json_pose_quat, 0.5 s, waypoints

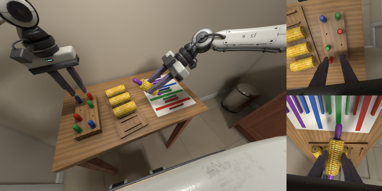R 457 -136 105, 6 69 -72, -100 5 -4, 42. L 497 166 124, -1 -5 -100, -10 99 -5, 34. Base. Head -16 49. Camera 145 -21 422, 64 -18 -75, -27 -96 0
{"right": {"position": [0.457, -0.136, 0.105], "rotation": [0.283, -0.643, 0.668, 0.244], "gripper": 0.042}, "left": {"position": [0.497, 0.166, 0.124], "rotation": [0.007, 0.051, -0.998, 0.023], "gripper": 0.034}, "base": [0.000, 0.000, 0.000], "head": [-0.272, 0.848]}

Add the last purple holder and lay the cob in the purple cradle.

{"right": {"position": [0.518, -0.180, 0.099], "rotation": [0.154, -0.703, 0.681, 0.134], "gripper": 0.040}, "left": {"position": [0.516, 0.198, 0.110], "rotation": [0.000, 0.051, -0.999, 0.003]}}
